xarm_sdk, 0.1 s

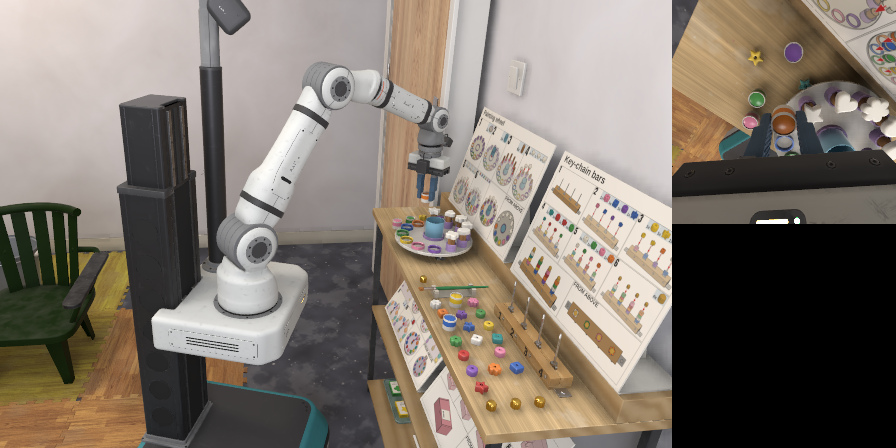R 477 432 110, 1 0 -100, 89 -46 1, 27. Base. Camera 473 -1038 655, -16 90 -41, 98 18 2
arm.set_servo_cartesian([477.5, 432.3, 110.4, 179.7, 0.0, 62.4])
arm.set_gripper_position(209)
base.move(0.0, 0.0, 0.0)

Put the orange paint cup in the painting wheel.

arm.set_servo_cartesian([465.4, 397.5, 107.7, 179.7, 0.2, 62.4])
arm.set_gripper_position(186)
base.move(0.1, 0.0, 0.0)
